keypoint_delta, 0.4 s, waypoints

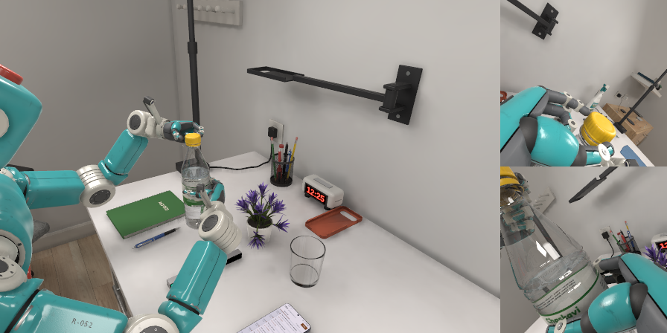R -105 358 619, -77 5 63, 63 -8 77, 51, tips 9 -1 83, 13 61 84, 2 59 83, -9 59 81, -19 58 72. L -116 249 632, 37 -1 -93, -93 2 -37, 21, tips 10 -9 82, 11 -50 82, 4 -29 49, -7 -26 43, -14 -26 39. Camera 1334, 1 45 89, 100 -2 0

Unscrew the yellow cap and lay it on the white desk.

R500499500510499512490502488t504535496i500487501m501487498r500494500l501499500 L506500485493501498507500503t499504500i499494500m500500501r500500500l500500500
